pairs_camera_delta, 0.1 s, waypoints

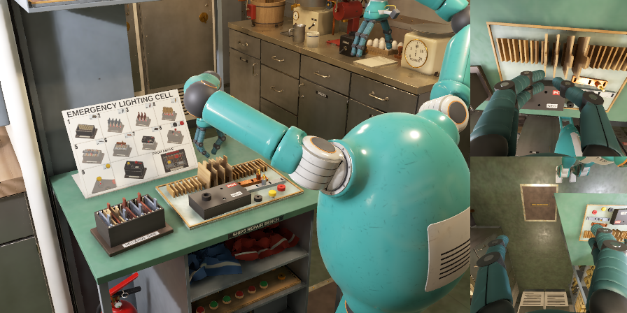R 439 -346 1546, 1 90 44, -84 25 -49, 126, tips 0 -75 146, 12 74 147, -12 74 147. L -83 -18 1610, -2 91 42, 86 -19 46, 12, tips 0 15 145, 12 -14 146, -12 -14 147. Base. Camera 843, -1 -89 -45

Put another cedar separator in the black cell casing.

R: position x=+0 y=-1 z=+0 rotation rx=+0.0 ry=+0.0 rz=+0.1 | L: position x=+48 y=-19 z=+49 rotation rx=+0.2 ry=+0.8 rz=+0.3 grip=+1 thumb thumb_x=+0 thumb_y=-1 thumb_z=+1 index index_x=+0 index_y=+0 index_z=+0 middle middle_x=+0 middle_y=+0 middle_z=+0 | base forward=-1 left=+0 turn_left=+0.0
